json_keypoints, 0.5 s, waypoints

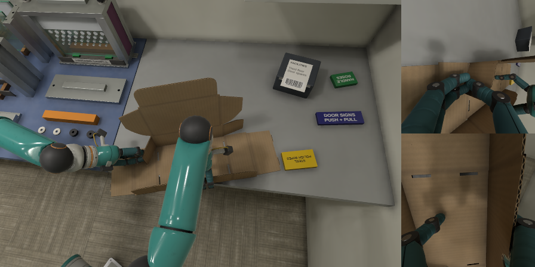R 681 -156 801, -5 -5 -100, -71 -70 7, 83, tips 0 -51 145, 12 49 147, -12 49 147. L 600 27 819, 61 -35 -71, 50 -52 69, 0, tips 0 5 145, 12 -5 146, -12 -4 146. Base. Camera 544 -319 1505, 29 32 -90, 60 -79 -8
{"right": {"points": [686.8, -149.7, 921.0, 717.8, -119.5, 797.8, 644.9, -191.9, 804.8], "thumb": [0.0, -50.9, 144.8], "index": [11.5, 49.1, 146.7], "middle": [-11.5, 49.1, 146.7]}, "left": {"points": [526.8, 69.5, 903.7, 604.9, 21.8, 825.4, 594.9, 32.2, 811.6], "thumb": [0.0, 4.6, 145.4], "index": [11.5, -4.7, 146.3], "middle": [-11.5, -4.4, 146.0]}, "base": [0.0, 0.0, 0.000]}

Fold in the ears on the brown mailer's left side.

{"right": {"points": [687.0, -149.3, 907.5, 712.8, -123.8, 782.7, 642.1, -193.7, 793.9], "thumb": [0.0, -48.9, 145.8], "index": [11.5, 48.1, 146.7], "middle": [-11.5, 48.1, 146.7]}, "left": {"points": [553.0, -26.1, 908.8, 639.1, -24.0, 824.6, 626.4, -11.9, 814.4], "thumb": [0.0, -2.0, 142.1], "index": [11.5, -0.7, 144.3], "middle": [-11.5, 0.7, 144.0]}}
